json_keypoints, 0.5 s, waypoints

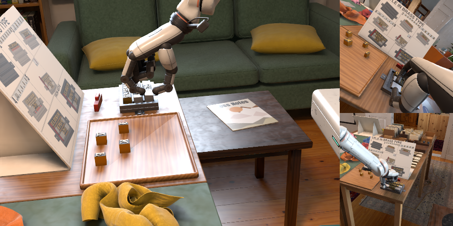R 601 -140 27, 9 4 -99, 99 10 9, 6, tips 25 46 155, 25 84 156, 9 64 90, -15 61 80, -31 59 73. Camera 503 996 474, 3 -91 -40, -100 -2 -5
{"arm": {"points": [589.8, -144.9, 146.3, 587.6, -141.3, 25.7, 613.9, -138.8, 28.2], "thumb": [24.7, 46.3, 155.1], "index": [25.4, 84.3, 156.5], "middle": [9.4, 63.9, 89.8], "ring": [-14.6, 60.5, 80.2], "little": [-31.4, 59.2, 72.9]}}

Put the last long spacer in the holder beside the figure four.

{"arm": {"points": [591.0, -146.2, 146.6, 584.6, -142.7, 25.6, 617.4, -139.7, 28.5], "thumb": [24.3, 43.8, 155.1], "index": [24.2, 91.2, 158.0], "ring": [-14.5, 60.1, 80.4], "little": [-32.4, 59.2, 72.9]}}
